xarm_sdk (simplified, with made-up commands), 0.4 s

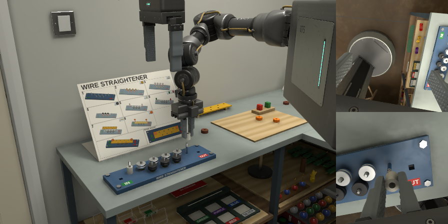R 415 -325 95, 0 0 -100, -78 -62 0, 19. L 457 107 442, 0 0 -100, 50 -87 0, 110. Base. Camera 396 734 554, 8 -94 -33, -100 -7 -3
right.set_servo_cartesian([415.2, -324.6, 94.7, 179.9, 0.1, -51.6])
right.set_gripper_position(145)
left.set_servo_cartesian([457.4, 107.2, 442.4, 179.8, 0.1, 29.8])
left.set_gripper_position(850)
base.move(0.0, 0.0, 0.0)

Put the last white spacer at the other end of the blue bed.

right.set_servo_cartesian([418.9, -321.2, 94.1, 180.1, 0.0, -51.6])
right.set_gripper_position(77)
left.set_servo_cartesian([456.8, 106.8, 442.6, 179.7, 0.1, 29.8])
